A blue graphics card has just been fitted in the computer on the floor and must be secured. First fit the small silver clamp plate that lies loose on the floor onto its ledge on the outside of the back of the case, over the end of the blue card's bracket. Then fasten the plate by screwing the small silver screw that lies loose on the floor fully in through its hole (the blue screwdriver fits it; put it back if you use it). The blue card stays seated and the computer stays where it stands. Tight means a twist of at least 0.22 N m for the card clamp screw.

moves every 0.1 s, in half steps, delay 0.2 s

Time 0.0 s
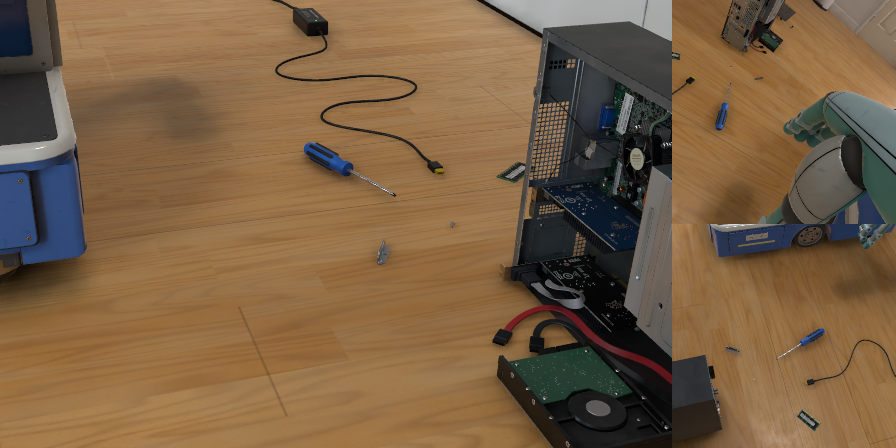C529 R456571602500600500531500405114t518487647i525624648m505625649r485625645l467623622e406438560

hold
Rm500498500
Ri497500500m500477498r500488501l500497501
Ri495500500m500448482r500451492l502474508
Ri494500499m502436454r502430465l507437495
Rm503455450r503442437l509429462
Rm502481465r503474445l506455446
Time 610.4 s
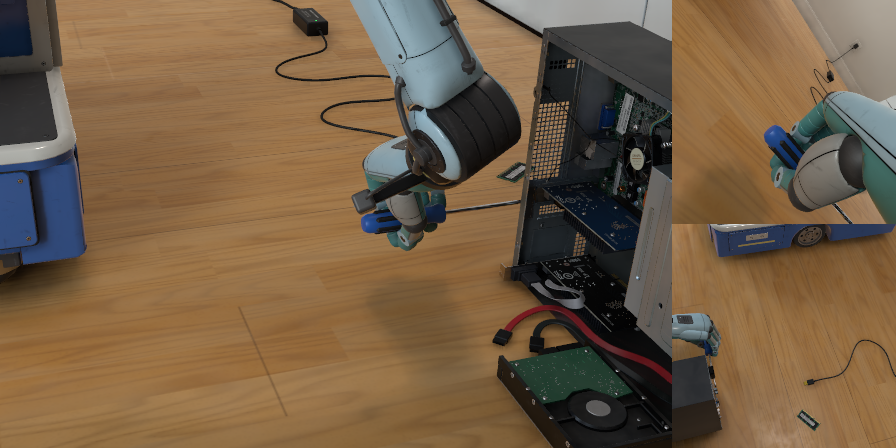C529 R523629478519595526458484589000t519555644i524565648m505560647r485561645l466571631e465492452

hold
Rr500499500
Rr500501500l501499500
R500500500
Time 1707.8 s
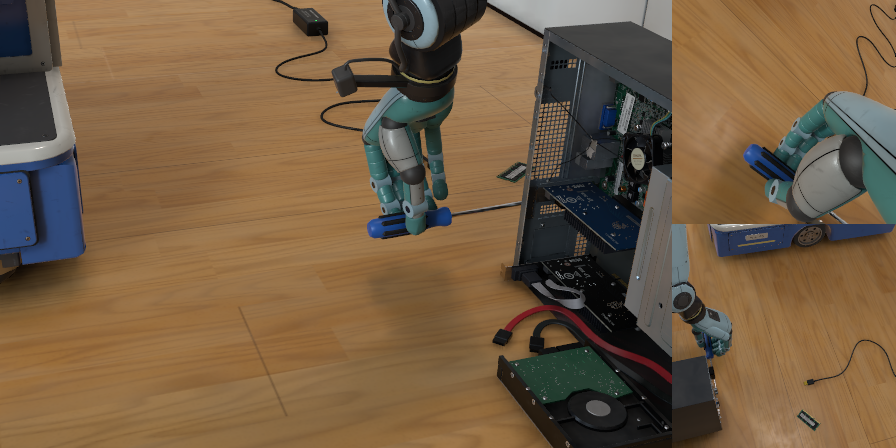C529 R524624479524594475469532589016t519539647i524573649m506574648r485570644l467573630e477461471

R502484513465504500500
R502472515477506511500
R504470509497506520500
R503476502518506520500
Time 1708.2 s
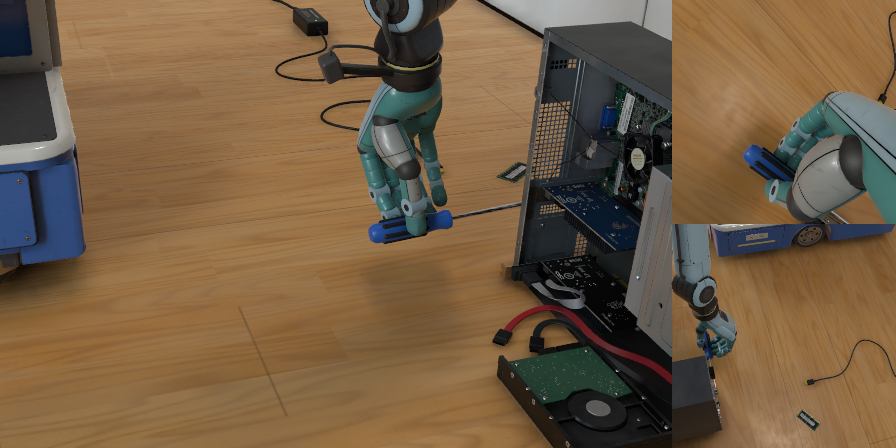C529 R524623479528586457471550582016t518539647i524573649m506574648r485570644l467573630e480457480

R505486496534504517500
R506494494542504512500
R504510490538498500500e496526439
R502524489526494485500
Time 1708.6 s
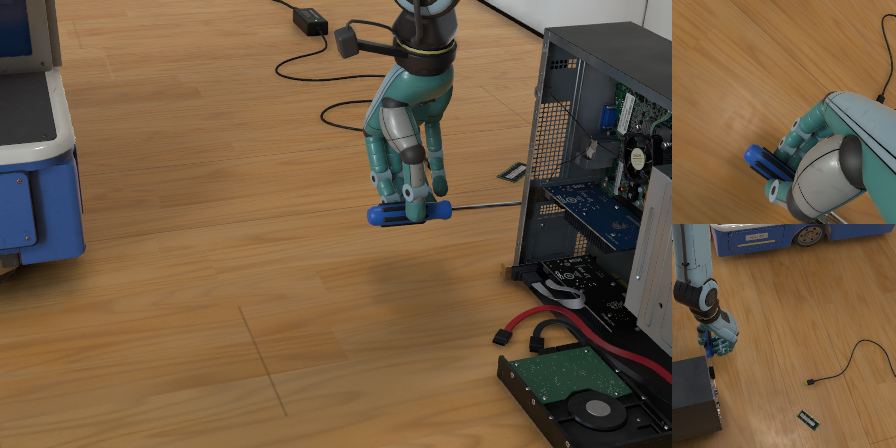C529 R524620480518591464468540586016t518539647i524573649m506574648r485570644l467573630e480457475

R501526491502494478500
R501518498480496478500
R501508503464500482500
R500502507457502485500
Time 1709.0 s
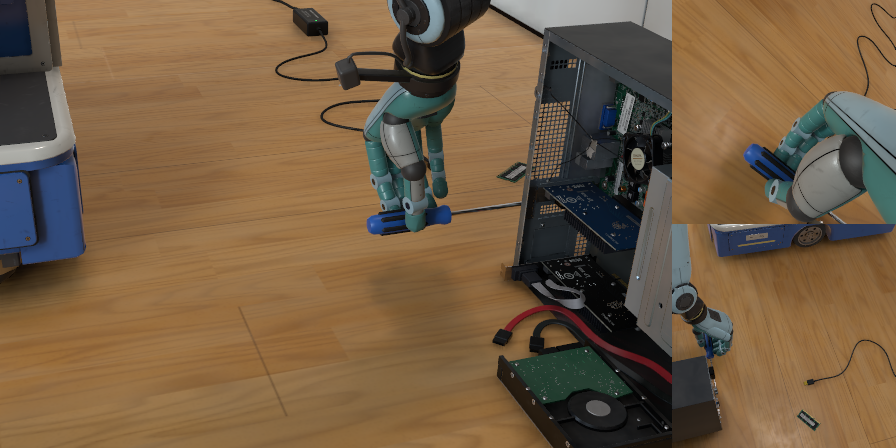C529 R524623480522594476468531590016t519539647i524573649m506574648r485570644l467573630e480460470

R501492510466502493500
R501484510477504502500
hold
hold
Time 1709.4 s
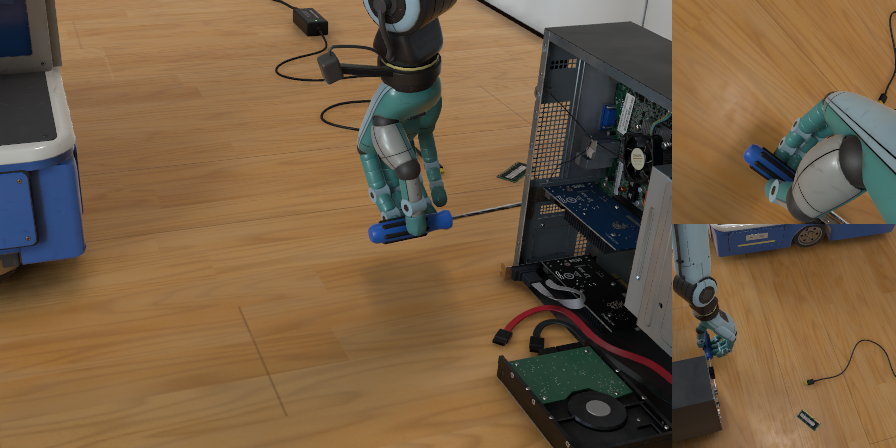C529 R524624479529586457471550581016t518539647i524573649m506574648r485570644l467573630e481457480

R503494502
hold
hold
hold
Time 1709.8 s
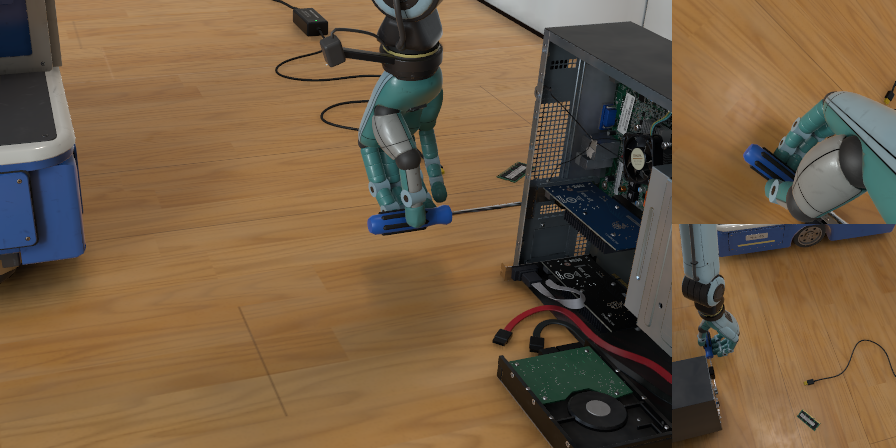C529 R524622480527585454471552580016t518539647i524573649m506574648r485570644l467573630e482456481

R505492496498496503500t500522492i500485495
R506488490499494509500
R507488488512494512500
R506490487524496515500
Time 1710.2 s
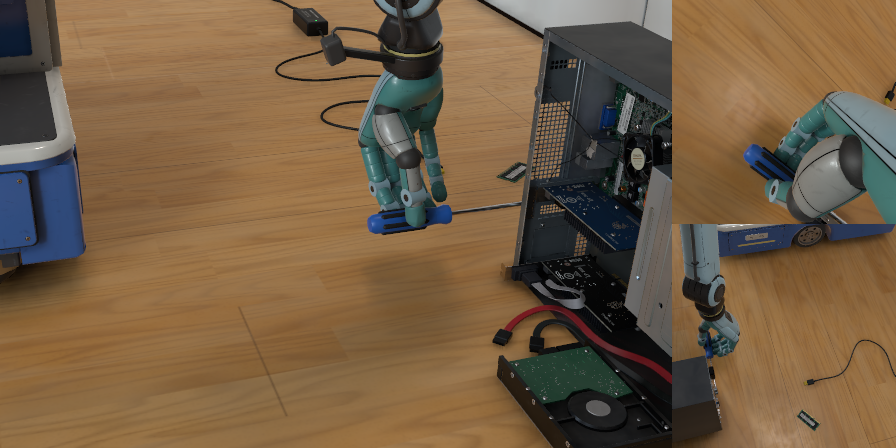C529 R524622480527585454470553580016t518539647i525573649m506574648r485570644l467573630e482456481

R505492491537500516500
R503496495543502515500
R500506507537508501500
R497518517525514490500
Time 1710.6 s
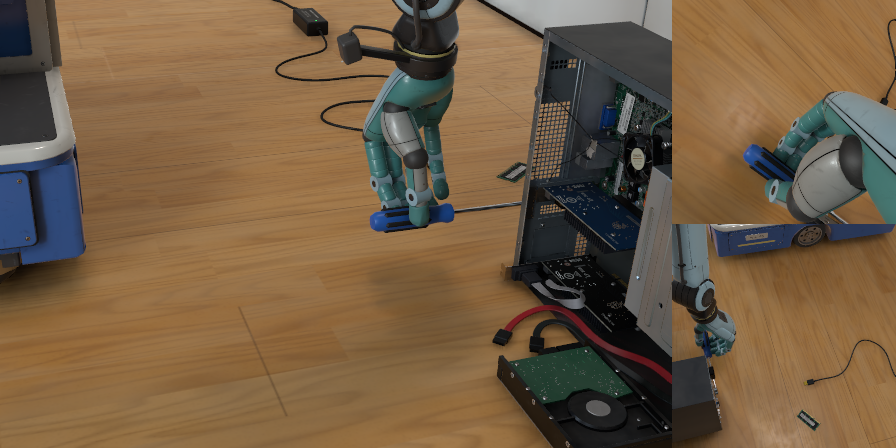C529 R524621478521591465465541584016t518539647i525573649m506574648r485570644l467573630e482457474

R495520520501514484500
R496514514478510482500
R498506511463506484500
R500500507458502488500
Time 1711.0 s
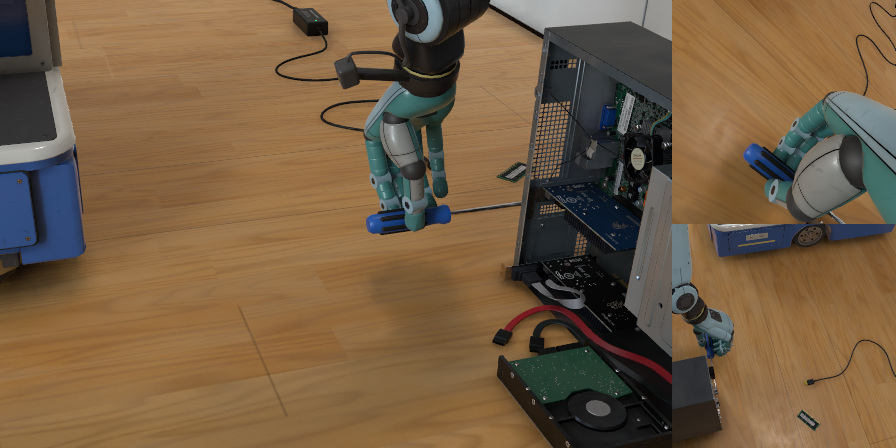C529 R524623481522594474471532590016t519539647i525573649m506574648r485570644l467573630e481459473

R504490498466494498500
R507478488479486508500
R509478482501486514500
R508482484520490517500
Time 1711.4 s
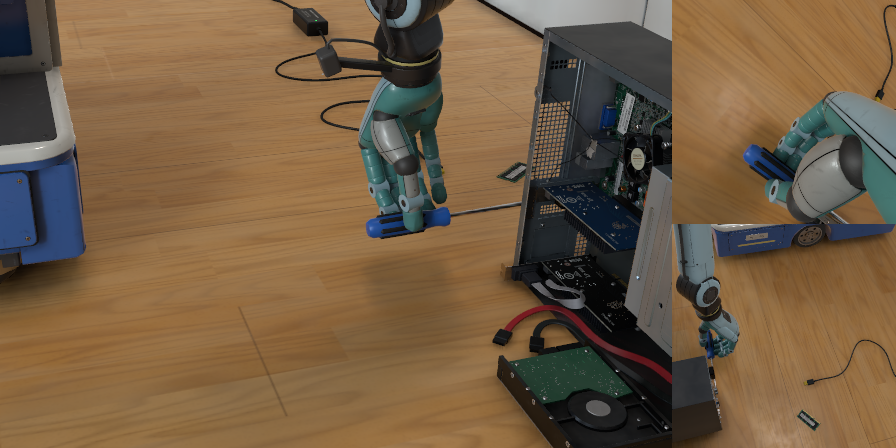C529 R524623480527586456473550582016t519539647i525573649m506574648r485570644l467573630e482456481

R506488487534496517500
R504492493540502515500
R501496506533510511500
R499498516517516506500
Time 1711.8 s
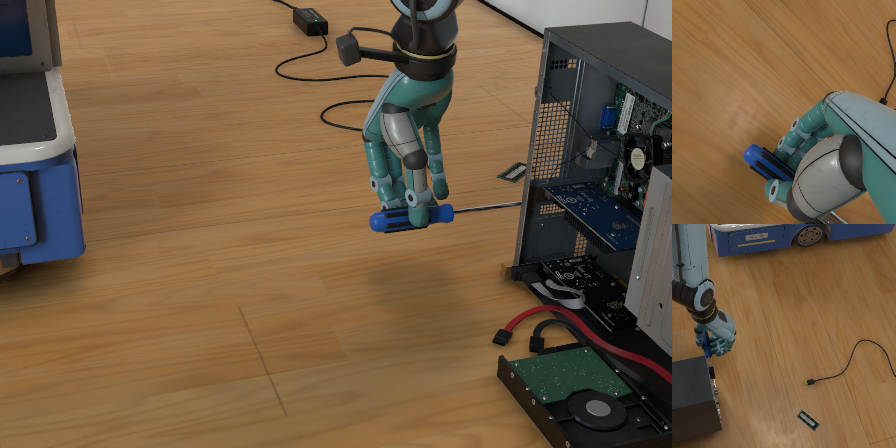C529 R524621478521591465465540584016t518539647i525573649m506574648r485570644l467573630e482457474

R497500520496514500500
R498500515476508493500
R497500512462504489500
R499502509458500488500
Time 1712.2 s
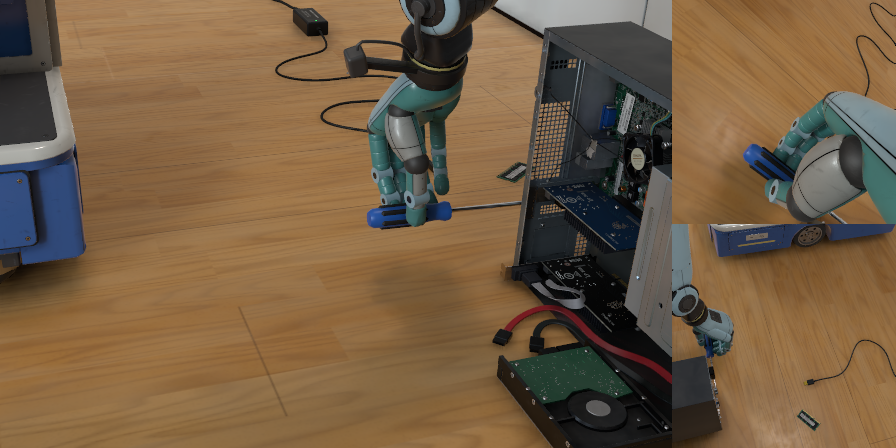C529 R524621480516595473469531590016t519539647i525573649m506574648r485570644l467573630e482458472

R501506503469496486500
R502510497482492487500
R501508494493492489500
hold
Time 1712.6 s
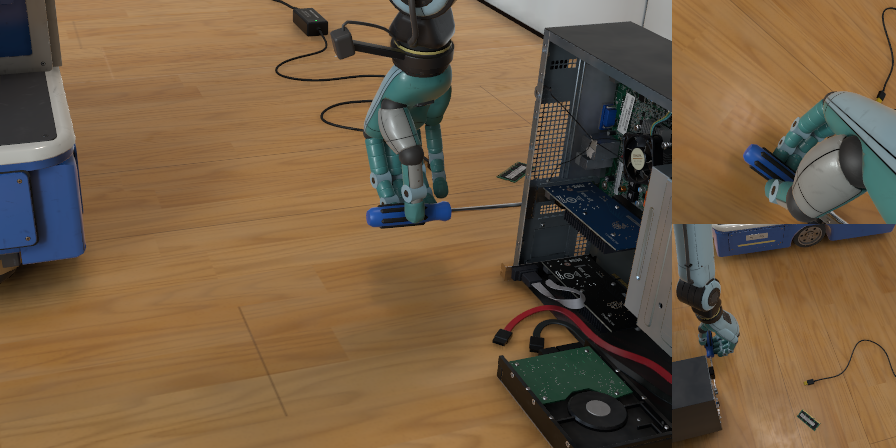C529 R524621480522586455472550582016t518539647i525573649m506574648r485570644l467573630e482456482

hold
hold
R502498501
hold
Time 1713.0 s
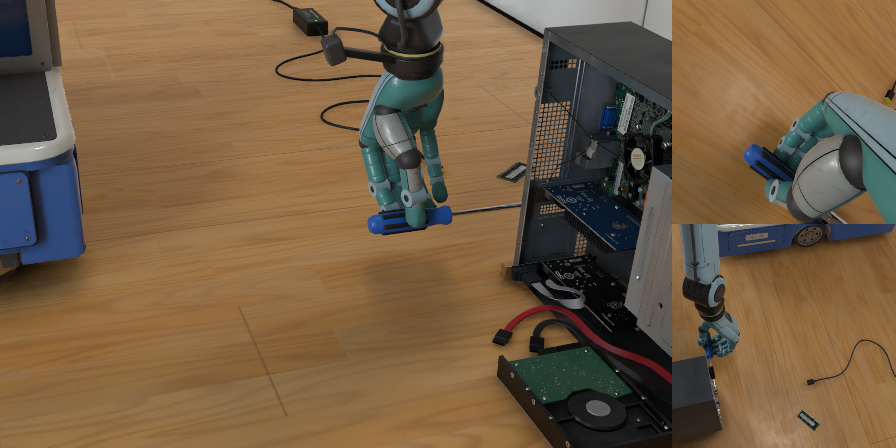C529 R524622480527585454471553580016t518539647i525573649m506574648r485570644l467573630e482456482

hold
R498498499
R494498499
hold
R494498499
hold
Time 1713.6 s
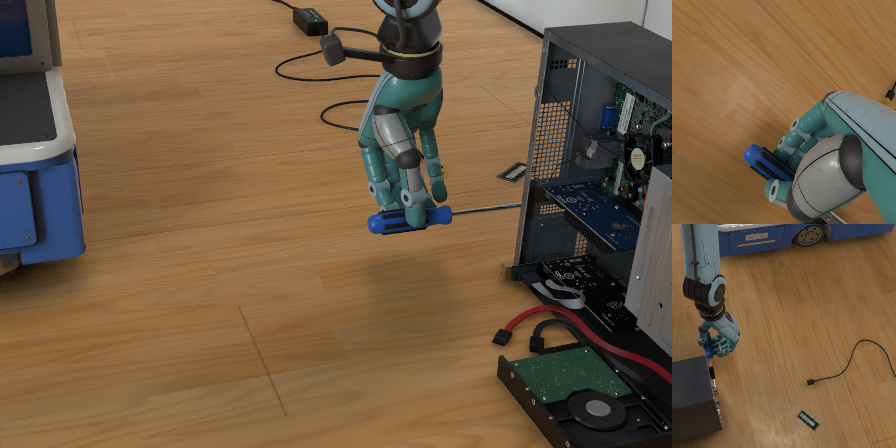C529 R524622480527584454472553580016t518539647i525573649m506574649r485570644l467573630e482455482

hold
R498500499
hold
hold
hold
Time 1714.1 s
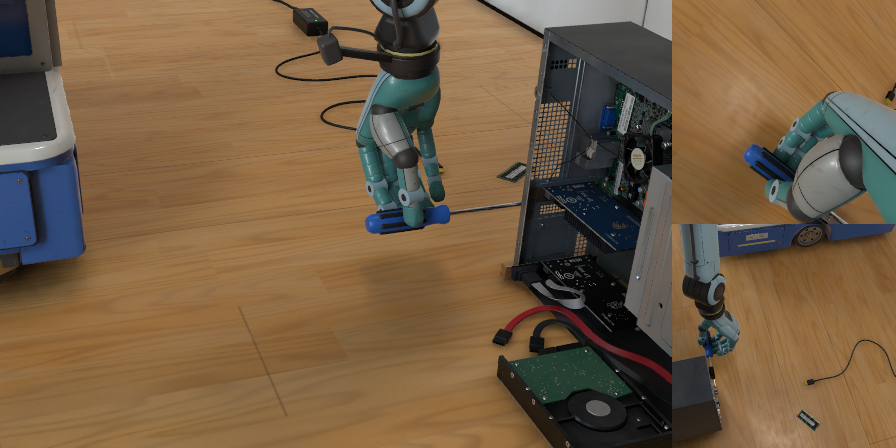C529 R523622479527584454471553580016t518539647i525573649m506574649r485570644l467573630e482455481

R501500503
R502500504
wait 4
R502498501
R503498502
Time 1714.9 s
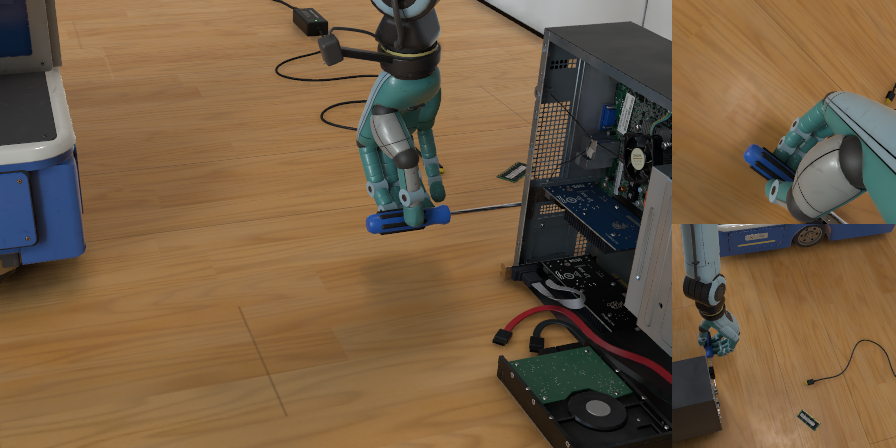C529 R523622480527584454471553580016t518539647i525573649m506574649r485570644l467573630e482455482

R508498502
hold
R506498501
hold
hold
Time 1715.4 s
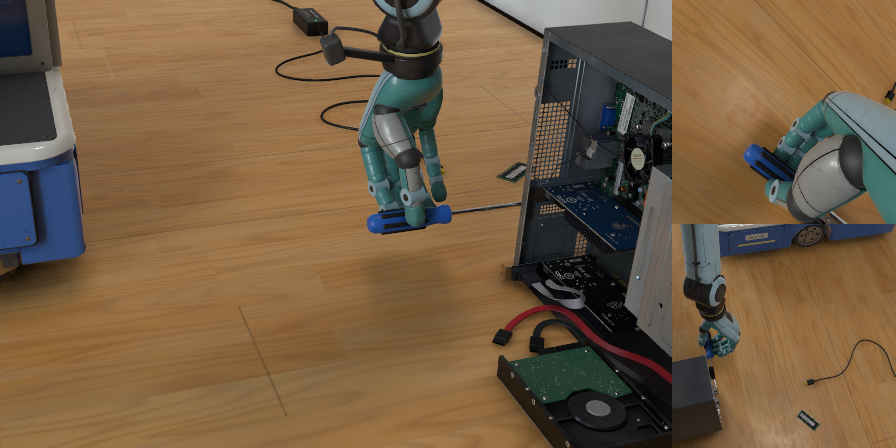C529 R524622480527585454471553580016t518539647i525573649m506574649r485570644l467573630e482456482

hold
R507492497500496504500
R508486491500492507500
R510484487512492512500
R510486487525496513500
R509490489537500516500
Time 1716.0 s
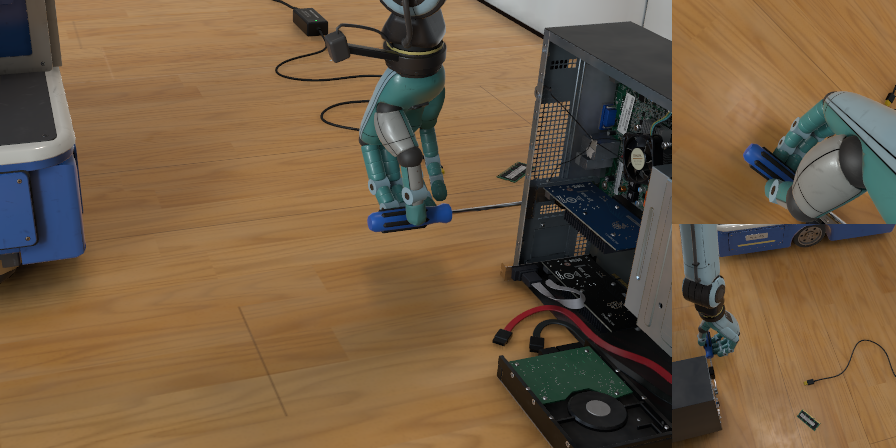C529 R524621479525586455467551580016t519539647i525573649m506574649r485570644l467573630e482455481

R508494495542502512500e500522432
R504506505537508501500e500520446
R499518513523514489500
R498520518500514481500
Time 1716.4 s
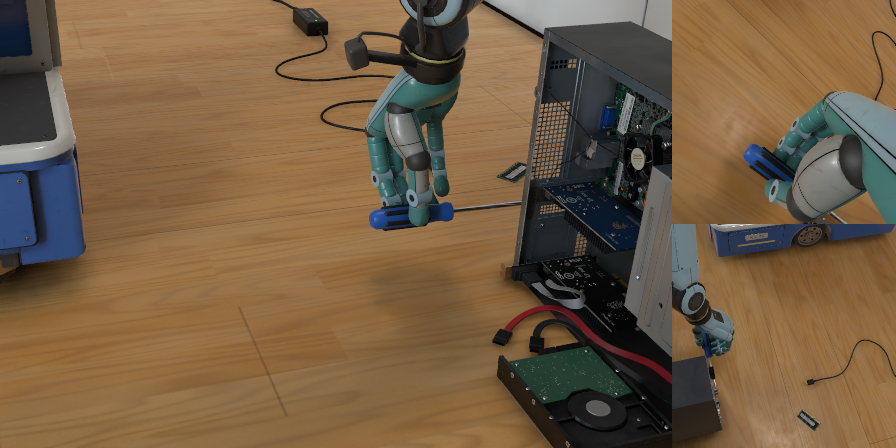C529 R524621479519594472465533588016t519539647i525573649m506574649r485570644l467573630e482458472

R499514513478510482500
R501508510463504484500
R502502508459502486500
R505494503468496492500
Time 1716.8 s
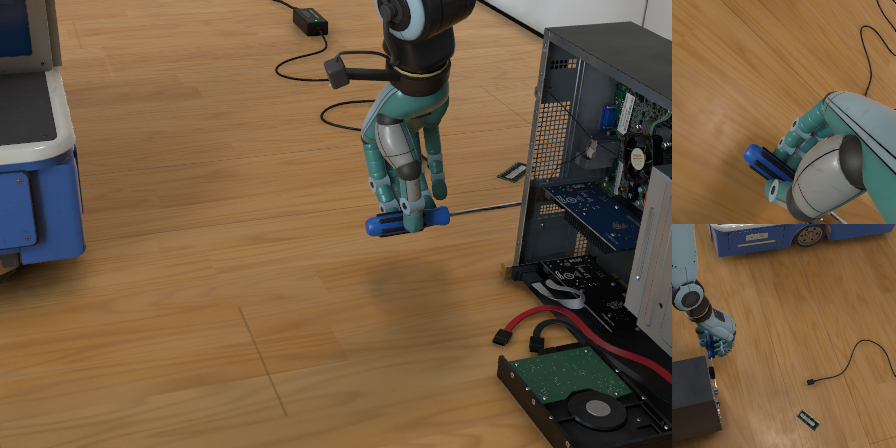C529 R523624481524591467473539588016t519539647i525573649m506574648r485570644l467573630e483457475

R506488499478494498500
R508486495489494503500
R507490497493496503500
hold
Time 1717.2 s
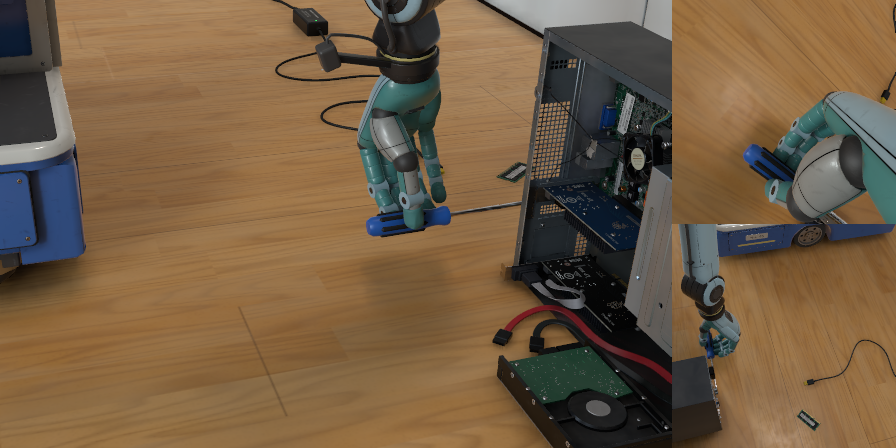C529 R524623480527585455472552581016t519539647i525573649m506574649r485570644l467573630e483455482

hold
hold
hold
R507494493500494500500
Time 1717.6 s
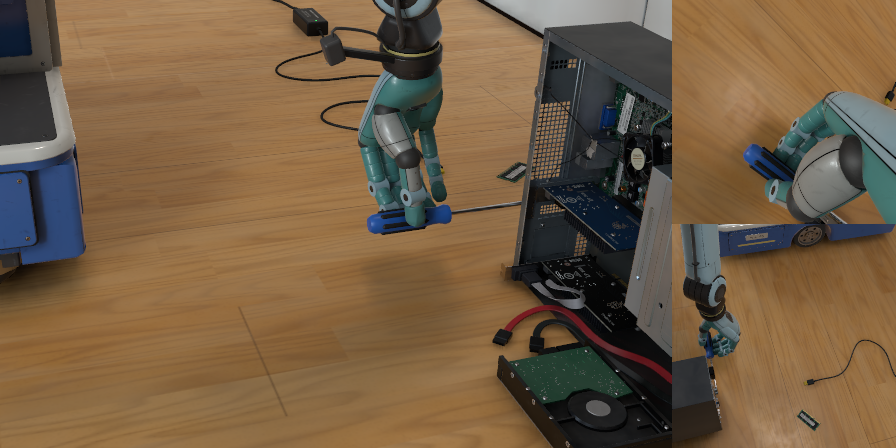C529 R524622480527585454471553580016t519539647i525573649m506574649r485570644l467573630e483455482

R509492485501490503500
R509490482512490507500
R509492485526494511500
R509494489538498514500
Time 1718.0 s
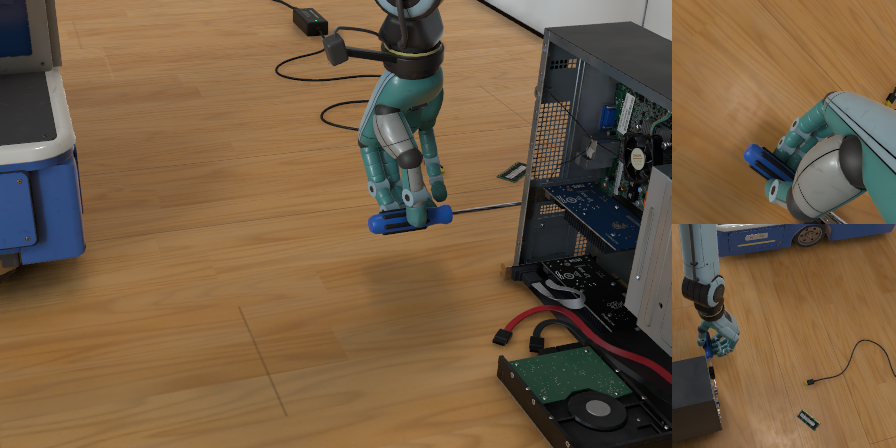C529 R524621479527585456467552579016t519539647i525573649m506574649r485570644l467573630e483455480

R508496495544502513500
R504500509536512506500
R500504523520520498500
R498504527497520493500
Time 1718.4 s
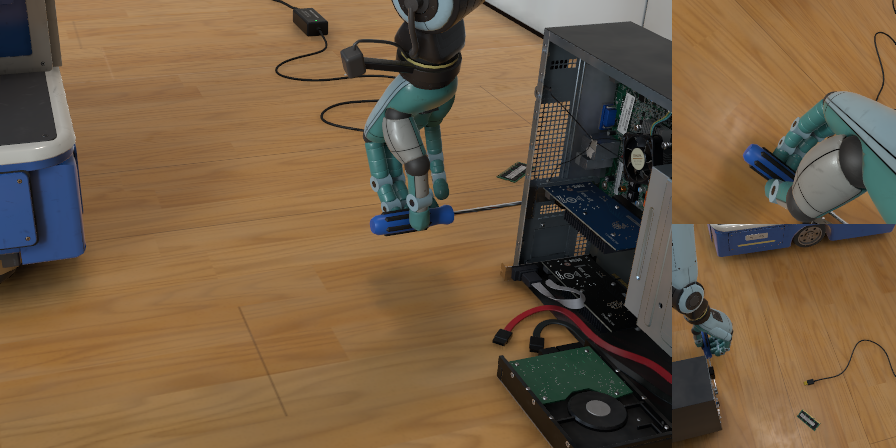C529 R524621478521594473465533588016t518539647i525573649m506574649r485570644l467573630e483458471

R499504521476514490500t501521493m499494498r499498499
R499502513462506489500
R501502510458502488500
R504496500467496489500
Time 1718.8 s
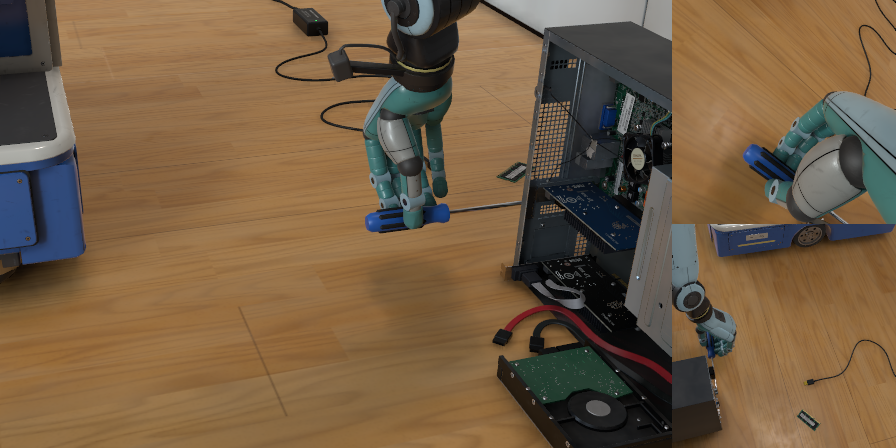C529 R523623481522591466473539588016t518539647i525573649m505574649r485570644l467573630e483457476

R507494493480490495500
hold
R507494493496492500500
hold
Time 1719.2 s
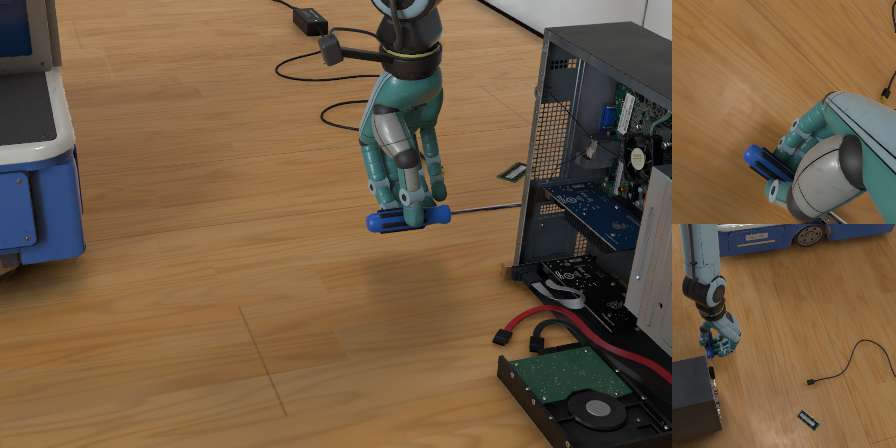C529 R524622480526585454472552581017t518539647i525573649m505574649r484570644l467573630e483455482

hold
R504498500
hold
R504496500
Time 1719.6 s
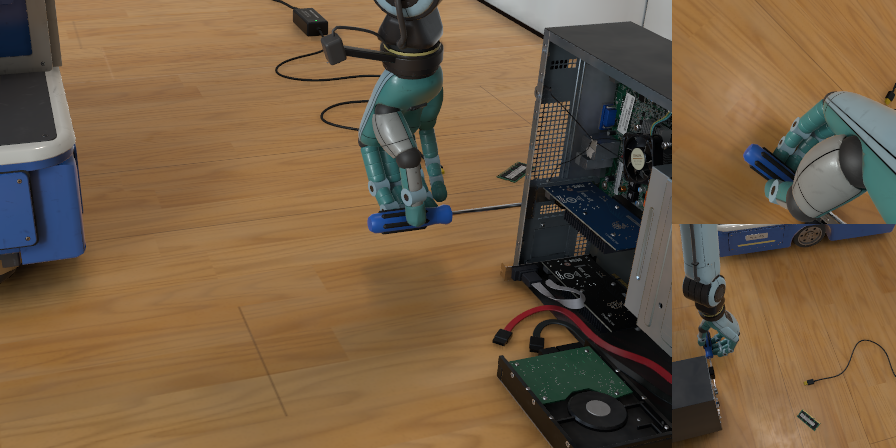C529 R524622480527585454471553580017t519539647i525573649m505574649r484570644l467573630e483455482

R507492497501496503500t500522492m500494497r501499500
R510486492500494507500
R509486489512494512500
R510488487524496515500
R509492489537500516500
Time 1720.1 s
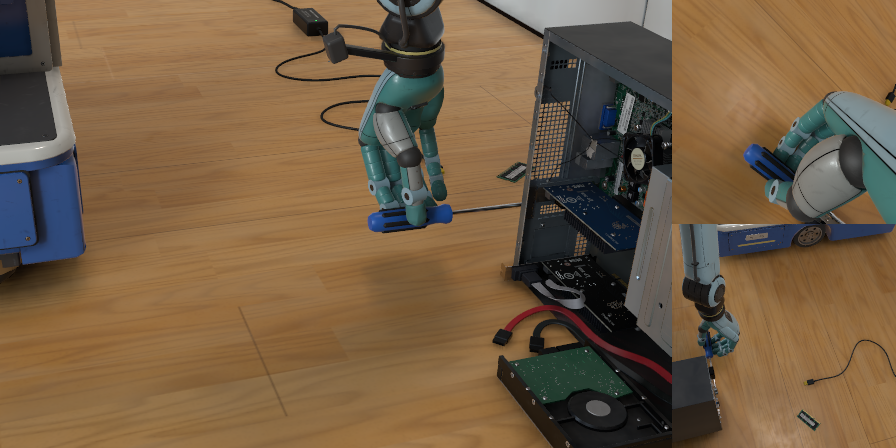C529 R524621479526585455468552579016t519539647i525573649m505573648r485570644l467573630e483455481

R507496493544502513500
R504508505538508500500
R499518516525514487500
R497520520500514481500
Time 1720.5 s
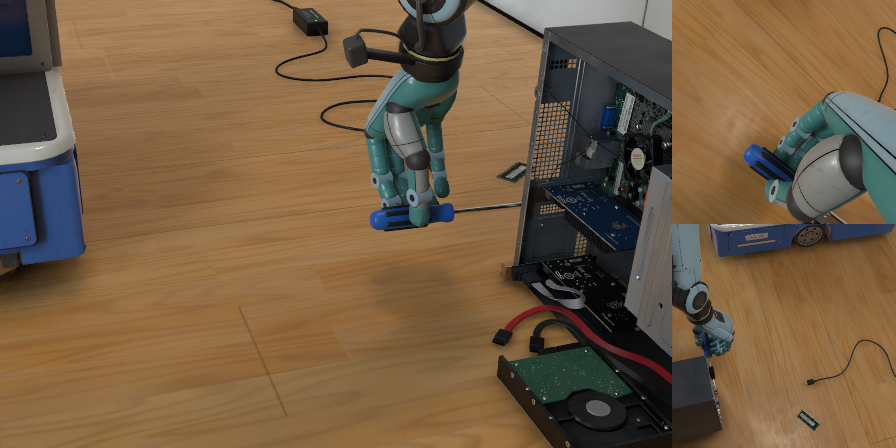C529 R524620478519594470464535587016t518539647i525573649m505573648r485570644l467573630e483458471

R499512513478510482500
R501506510463504484500
R502500508458502488500
R507490500465494495500
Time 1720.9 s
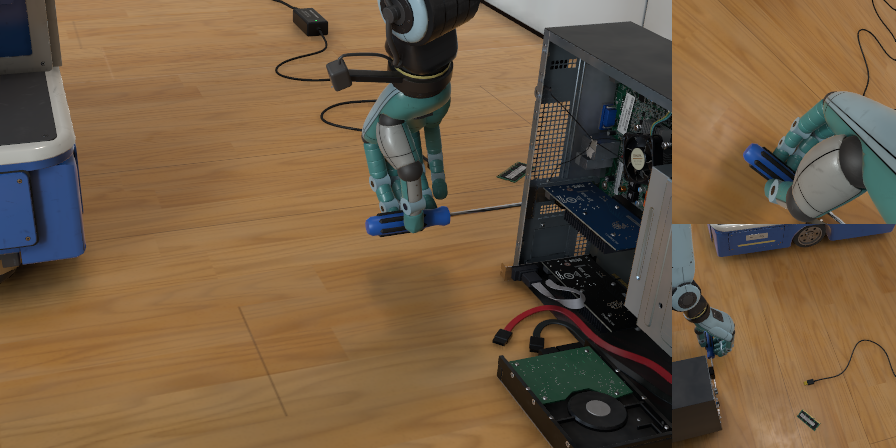C529 R523623481524592469473537589016t519539647i525573649m505573648r485570644l467573630e483457475

R511478490477488507500
R510474483496486514500
R510478483517490518500
R510486487532496517500
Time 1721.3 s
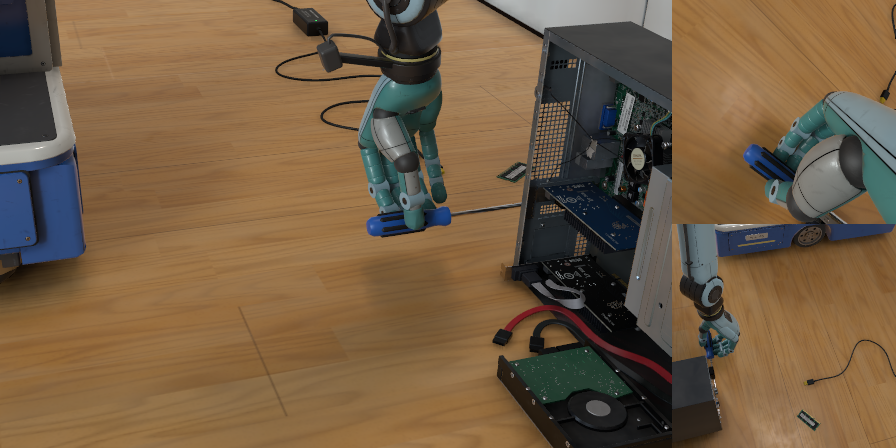C529 R524622480526586455470551581016t518539647i525573649m505573648r485570644l467573630e483455481

R507492493542500516500
R505496503536508510500
R502498515523516505500
R499500521499516497500
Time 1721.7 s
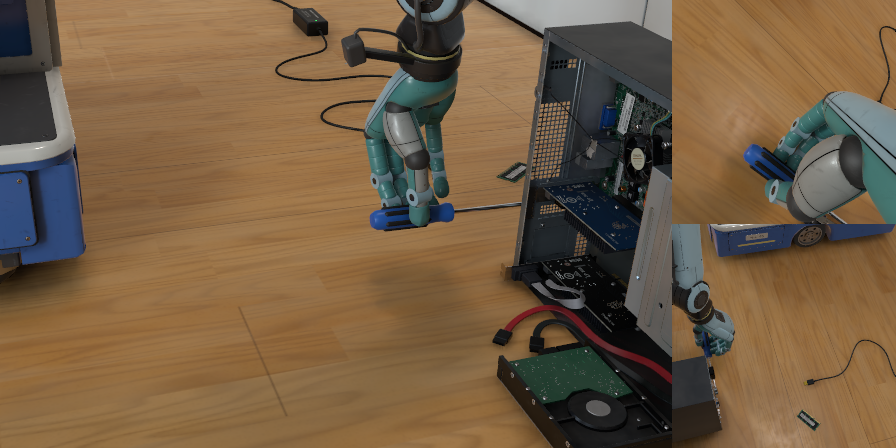C529 R524620478519593469464536586016t518539647i525573649m505574648r485570644l467573630e483457472

R498502518479510492500
R500502512465504488500
R501502510459500486500
R502504504466496486500
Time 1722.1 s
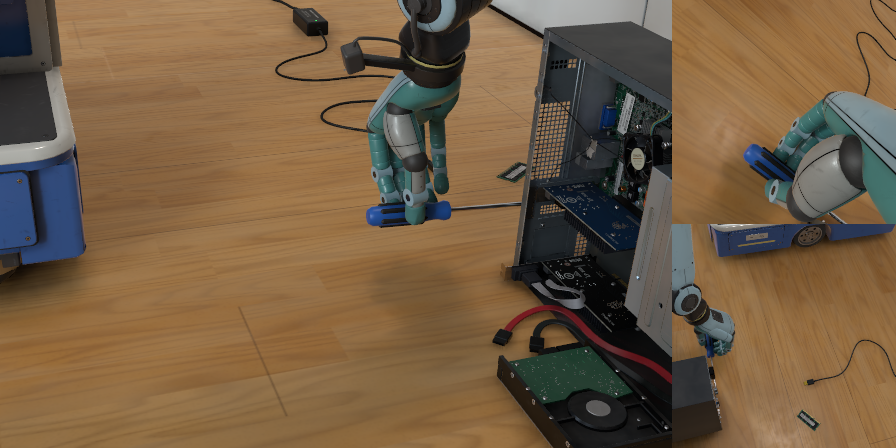C529 R524621481517593468470536588016t518539647i525573649m505574648r485570644l467573630e483456476

R504508498481492486500
R506506494490492489500
hold
hold
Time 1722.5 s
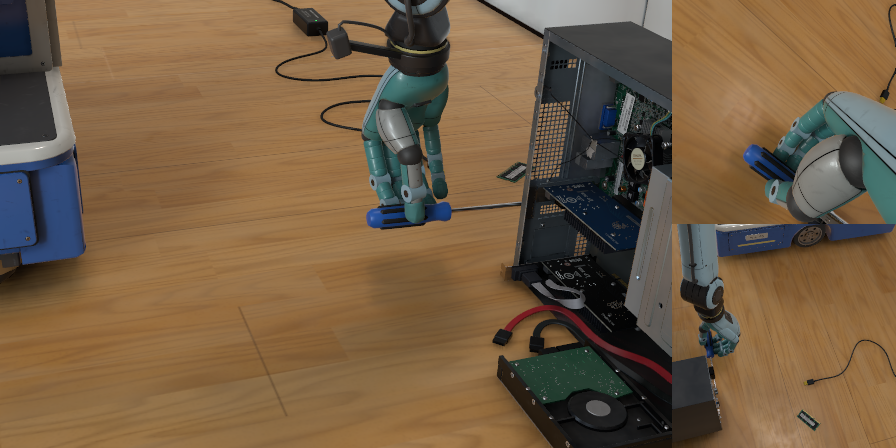C529 R524621480524586454472551581016t518539647i525573649m505574648r485570644l467573630e483455482

R504498500499498497500
Rt499521493
hold
hold
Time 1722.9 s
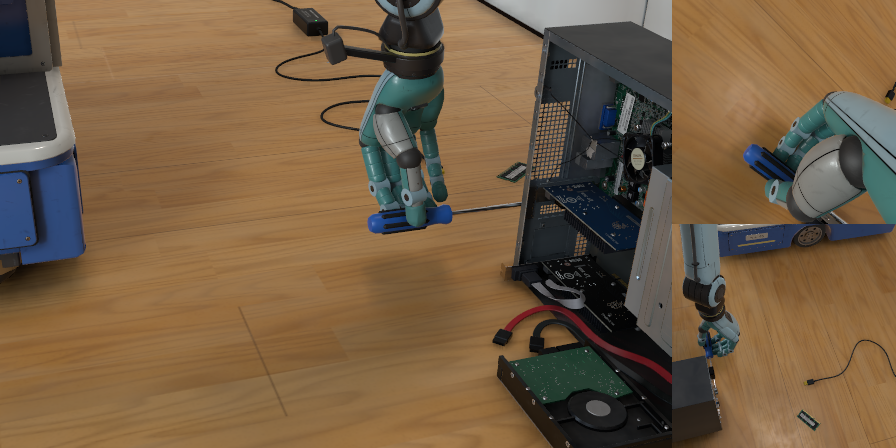C529 R524622480527585454471553580016t518539647i525573649m505574648r485570644l467573630e483455482

R508492495501496503500
R509488489500492507500
R508486486512492512500
R508488486525496513500
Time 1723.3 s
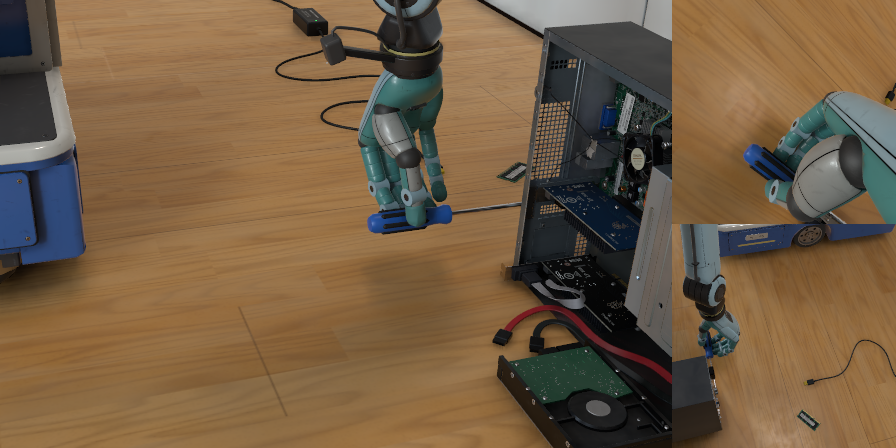C529 R524622480527585454470553580016t518539647i525573649m505574648r485570644l467573630e483455481

R509492489537500516500
R506496494544502513500
R503506507537508501500
R499516516523516489500
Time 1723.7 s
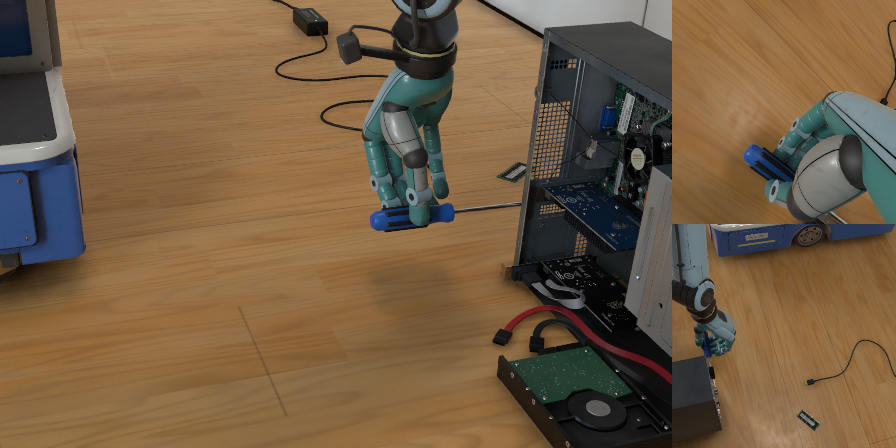C529 R524620478521591465465540584017t518539647i525573649m505574648r485570644l467573630e483457473

R497518520499516483500
R498514515478510482500
R500506512463504484500
R502500508458500488500
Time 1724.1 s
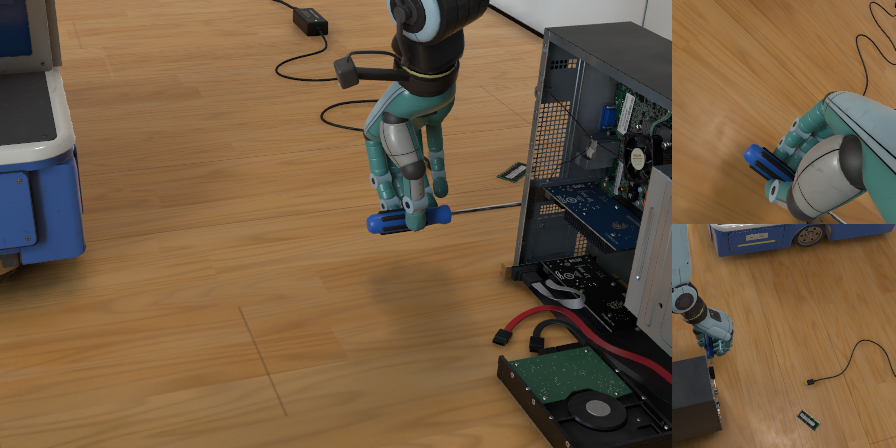C529 R524623480522594473472532590016t518539647i525573649m505573648r485570644l467573630e483458472

R506488499466492498500
R510478487479486508500
R512478481501486514500
R510482483518490516500
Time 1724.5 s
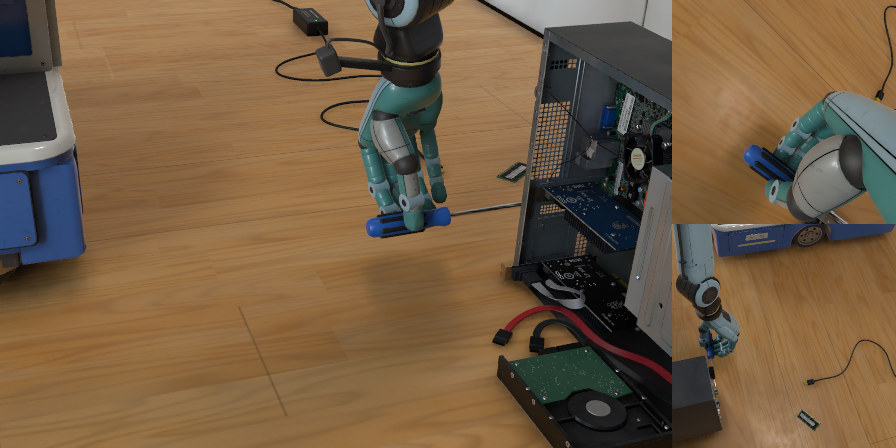C529 R524623480527586456473550582016t518539647i525573649m505573648r485570644l467573630e483455481

R508488486534496517500
R507492493540502515500
R504494505534510509500
R501496517518516504500
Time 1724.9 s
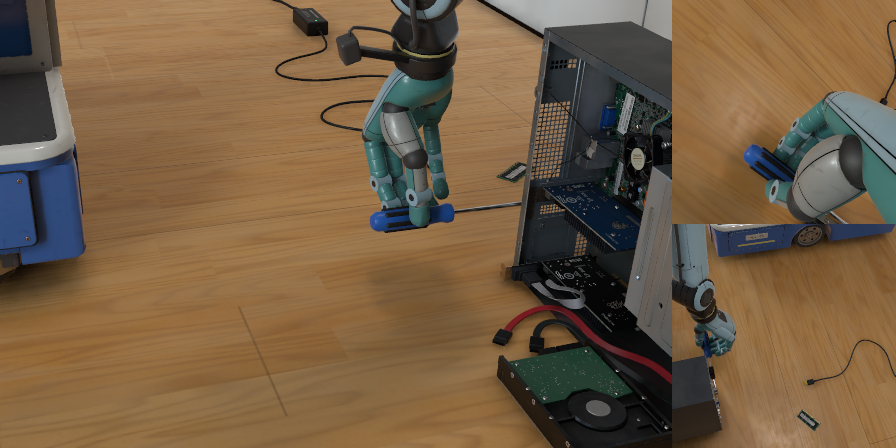C529 R524620478521591465464540584016t518539647i525573649m505573648r485570644l467573630e483456473

R499500521495514497500
R499502516476508493500
R500502512462502489500
R501502510459500486500
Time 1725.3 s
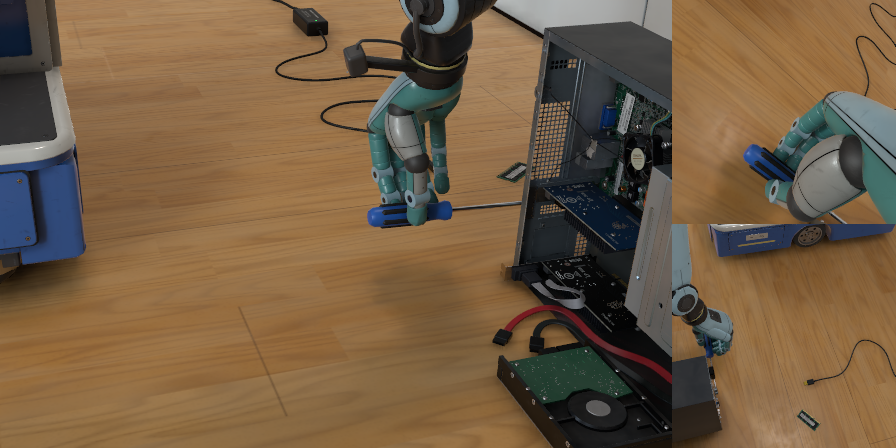C529 R524620480517594472469532589016t518539647i525573649m505573648r485570644l467573630e483457473

R502504504469496486500
R504508498482492487500
R503506495493492489500
R505504496
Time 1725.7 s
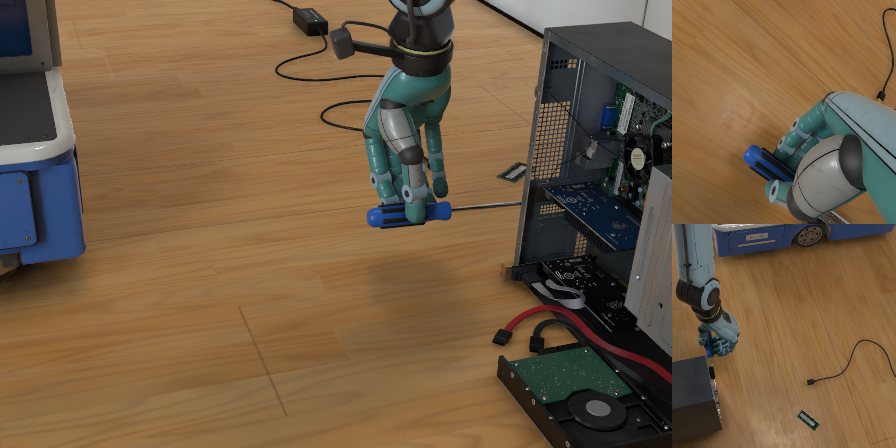C529 R524621480523586455472550582017t518539647i525573649m505573648r485570644l467573630e483455482

hold
hold
R504498500
hold
